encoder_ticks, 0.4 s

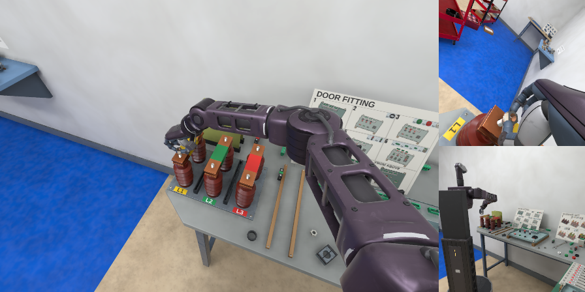R joints 77 16 -98 65 92 -38 -14, 583 50 184, -1 0 -100, 50 87 0, 8, tips 15 24 91, 15 52 92, 5 38 53, -9 35 47, -18 35 43. Torso joints 815. Base. Head -9 49. Camera 130 -13 713, 65 -10 -75, -15 -99 0
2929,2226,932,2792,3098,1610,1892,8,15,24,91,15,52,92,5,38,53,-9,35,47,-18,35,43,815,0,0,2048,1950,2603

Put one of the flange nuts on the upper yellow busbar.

2914,2220,933,2777,3095,1619,1881,0,15,31,88,16,43,88,5,38,53,-9,35,47,-18,35,42,815,0,0,2048,1950,2603
